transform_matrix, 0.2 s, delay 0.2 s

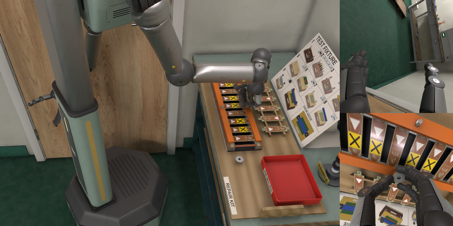R 505 -334 853, 0 -1 -100, 9 100 -1, 22, tips 0 -15 143, 23 8 143, 0 25 148, -23 7 143. L -218 254 655, -87 -17 -47, -50 39 77, 126, tips 0 76 145, 23 -74 147, 0 -74 147, -23 -74 147. Base. Camera -353 -1021 1845, 39 58 -71, 85 -53 3
right matrix: -0.996 0.093 -0.003 0.505 0.093 0.996 -0.007 -0.334 0.003 -0.007 -1.000 0.853; gripper: 0.022; thumb: 0.000 -0.015 0.143; index: 0.023 0.008 0.143; middle: 0.000 0.025 0.148; ring: -0.023 0.007 0.143
left matrix: -0.053 -0.496 -0.867 -0.218 -0.904 0.393 -0.170 0.254 0.425 0.775 -0.469 0.655; gripper: 0.126; thumb: 0.000 0.076 0.145; index: 0.023 -0.074 0.147; middle: 0.000 -0.074 0.147; ring: -0.023 -0.074 0.147
base: 0.000 0.000 0.000

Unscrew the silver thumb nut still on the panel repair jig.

right matrix: -0.685 -0.728 -0.005 0.508 -0.728 0.685 -0.006 -0.333 0.008 0.000 -1.000 0.852; gripper: 0.007; thumb: 0.000 0.000 0.137; index: 0.023 0.007 0.143; middle: 0.000 0.002 0.141
left matrix: -0.053 -0.496 -0.867 -0.218 -0.904 0.393 -0.170 0.254 0.425 0.774 -0.469 0.655
